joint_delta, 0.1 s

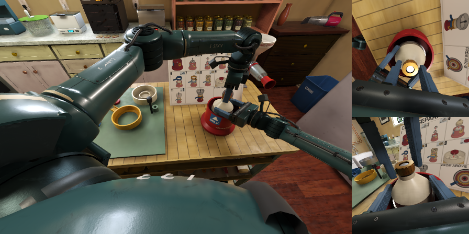R joints 70 22 -98 71 13 21 -121, 575 77 125, 31 93 -17, 95 -32 0, 85. L joints 94 13 -95 60 -84 88 144, 576 78 174, 0 0 -100, 99 14 0, 41. Torso joints 438. Base. Head 31 48. Camera 97 40 524, 58 34 -74, 51 -86 0

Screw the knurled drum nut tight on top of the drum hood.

R498499500497500501501490 L500501500500501500522500 E500500
